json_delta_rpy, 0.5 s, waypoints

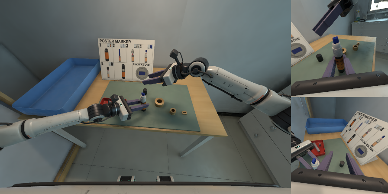R 584 -13 933, 42 72 -55, 87 -50 0, 55. L 494 4 828, 48 -80 -37, -86 -51 0, 28. Base. Head 0 49. Camera 148 0 1278, 66 0 -75, 0 -100 0

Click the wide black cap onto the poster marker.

{"right": {"position": {"x": 30.8, "y": -5.9, "z": -88.7}, "rotation": {"roll": 0.2, "pitch": -0.2, "yaw": 0.0}}, "left": {"position": {"x": -0.2, "y": 1.0, "z": -3.9}, "rotation": {"roll": 0.3, "pitch": 0.3, "yaw": 0.1}, "grip": 0.00}}
